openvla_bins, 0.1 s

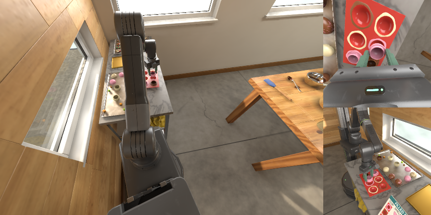R -74 -290 950, 0 56 83, 86 -42 29, 49. Base. Camera 692, 0 -56 -83

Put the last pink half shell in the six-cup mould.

128 130 132 128 128 128 107 128 128 128
